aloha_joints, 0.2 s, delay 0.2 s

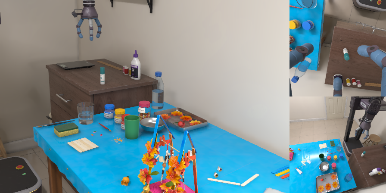R joints 40 71 97 0 -90 -111, 519 -387 387, 1 0 -100, 32 95 1, 86, tips 0 -56 147, 42 24 147, -42 24 147. Torso joints 893. Camera -264 -2076 667, 53 79 -31, 83 -55 2
[0.693, 0.071, 0.097, 0.007, -1.567, -1.936, 0.60, 0.000, -0.056, 0.147, 0.042, 0.024, 0.147, -0.042, 0.024, 0.147, 0.893]

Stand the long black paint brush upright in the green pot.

[0.887, 0.051, 0.077, 0.001, -1.575, -1.886, 0.37, 0.000, -0.041, 0.143, 0.025, 0.014, 0.132, -0.025, 0.014, 0.132, 0.893]
